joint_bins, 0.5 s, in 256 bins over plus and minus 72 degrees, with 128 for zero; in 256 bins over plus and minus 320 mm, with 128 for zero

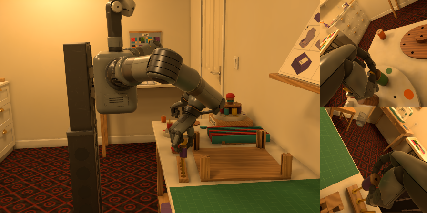R joints 73 90 -94 125 -82 98 19, 282 -292 122, -1 0 -100, -87 -49 1, 13, tips 17 25 108, 26 65 109, 6 44 64, -13 42 57. L joints 83 77 -110 105 -94 93 -7, 380 353 65, -3 6 -100, 64 -76 -6, 0, tips 17 -37 106, 25 -53 108, 6 -45 63, -14 -43 56. Torso joints 659. Base. Camera 72 -1464 560, 11 97 -22, 99 -12 -2

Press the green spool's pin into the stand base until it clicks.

128 129 128 129 128 128 128 0 128 128 128 128 128 128 128 128 128 128 128 128 131 131 129 132 129 131 129 0 128 128 128 128 128 128 128 128 128 128 128 128 128 128 128 128
